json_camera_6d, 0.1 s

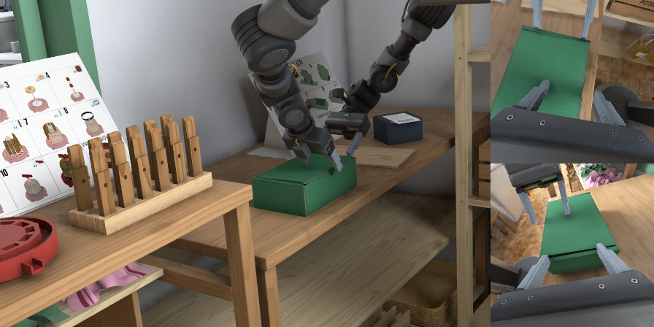R 236 -37 1831, -47 74 -48, -79 -11 60, 90. L 189 1 1702, 42 61 67, 78 14 -61, 84. Base. Camera 1331, -10 -95 -28
{"right": {"position": [0.236, -0.037, 1.831], "rotation": [-0.391, -0.664, -0.637, -0.792, -0.109, 0.600], "gripper": 0.090}, "left": {"position": [0.189, 0.001, 1.702], "rotation": [0.467, -0.779, 0.418, 0.779, 0.138, -0.612], "gripper": 0.084}, "base": [0.000, 0.000, 0.000]}

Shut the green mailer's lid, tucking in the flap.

{"right": {"position": [0.236, -0.032, 1.831], "rotation": [-0.405, -0.660, -0.633, -0.788, -0.100, 0.608], "gripper": 0.090}, "left": {"position": [0.191, 0.009, 1.704], "rotation": [0.452, -0.778, 0.436, 0.778, 0.104, -0.620], "gripper": 0.084}, "base": [0.000, 0.000, 0.000]}
